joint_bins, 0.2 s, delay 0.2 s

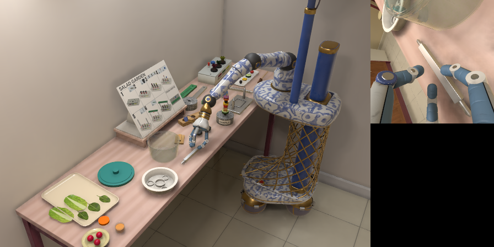R joints -73 68 -8 58 73 26 94, 252 748 906, -10 72 -69, 9 -68 -73, 33, tips 0 -24 147, 21 12 147, -21 12 146. Torso joints 591. Base. Camera -566 2096 2074, 46 -70 -55, -84 -55 0

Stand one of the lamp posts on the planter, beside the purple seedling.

128 129 128 126 128 128 129 59 128 128 128 128 128 128 128 128 128 128 128 128 128
